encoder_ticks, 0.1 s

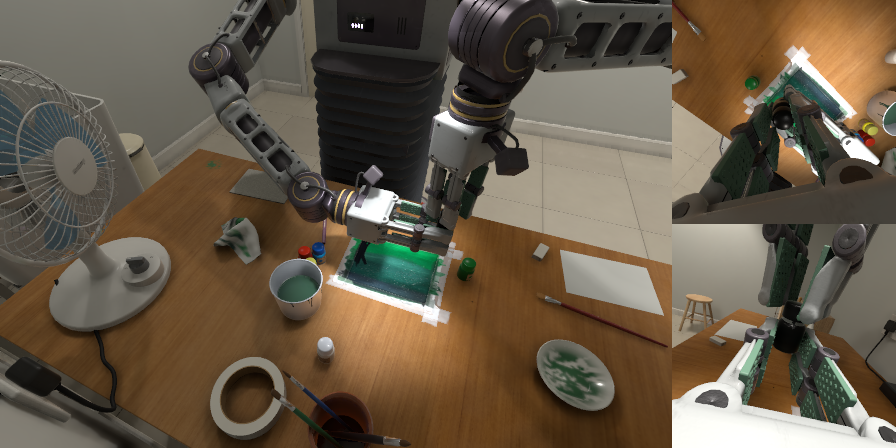R joints 64 11 -89 71 -2 31 -114, 569 267 130, -1 100 -1, 100 1 0, 25. L joints 87 56 -81 102 89 -97 106, 568 269 188, 0 1 -100, 87 -50 0, 23. Torso joints 258. Camera 962 266 525, -63 -30 -72, -40 92 -3
2782,2176,1031,2854,2020,2395,756,25,3037,2684,1128,3209,3063,945,3256,23,258

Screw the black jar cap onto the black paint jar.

2782,2174,1031,2852,2020,2397,757,0,3030,2682,1137,3208,3060,942,3016,0,258
